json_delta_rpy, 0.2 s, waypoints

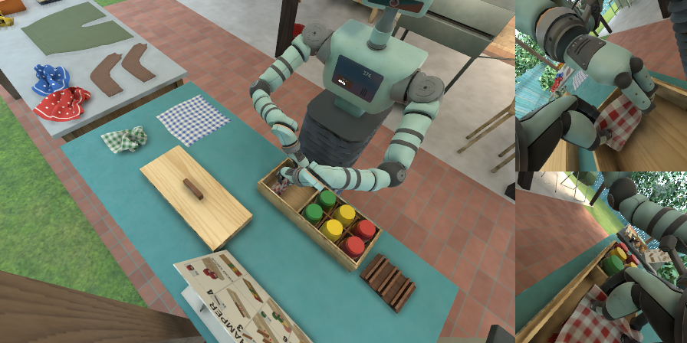R 470 47 872, 0 0 -100, 2 100 0, 1, tips 13 35 103, 17 48 105, 3 48 104. L 547 46 872, 0 0 -100, 3 100 0, 1, tips 14 -35 102, 18 -47 104, 3 -49 104. Base. Camera 997 245 1646, -45 -33 -83, -68 73 7

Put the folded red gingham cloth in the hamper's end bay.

{"right": {"position": {"x": -0.1, "y": 10.8, "z": -11.6}, "rotation": {"roll": 0.1, "pitch": -0.1, "yaw": 0.0}, "thumb": {"thumb_x": 0.4, "thumb_y": 6.8, "thumb_z": -2.4}, "index": {"index_x": 0.2, "index_y": -5.6, "index_z": -2.2}, "middle": {"middle_x": 0.2, "middle_y": -1.1, "middle_z": -0.3}}, "left": {"position": {"x": -0.1, "y": 10.9, "z": -12.3}, "rotation": {"roll": 0.2, "pitch": 0.1, "yaw": 0.0}, "grip": 0.00, "thumb": {"thumb_x": 0.8, "thumb_y": -5.8, "thumb_z": -2.0}, "index": {"index_x": -0.3, "index_y": 4.9, "index_z": -1.9}, "middle": {"middle_x": 0.1, "middle_y": 1.8, "middle_z": -0.8}}, "base": {"forward": 0.0, "left": 0.3, "turn_left": 0.0}}
